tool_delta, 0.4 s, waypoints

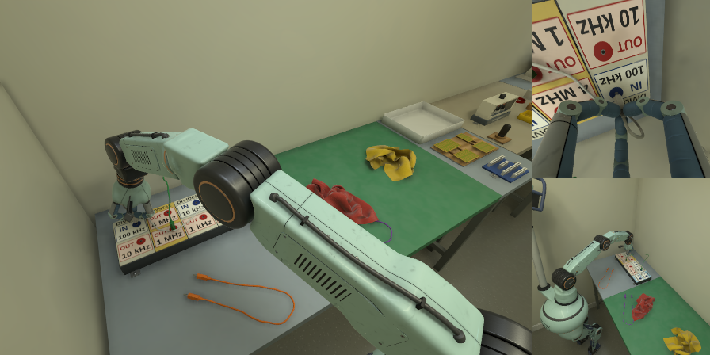R -375 595 507, -28 96 5, -93 -28 25, 7, tips 0 -10 131, 10 6 132, -11 6 133. Base. Camera 671, 1 66 75, 100 -1 0

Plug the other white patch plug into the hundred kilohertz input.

R501498505500500500493t500508495i487492489m514492488 B500500500
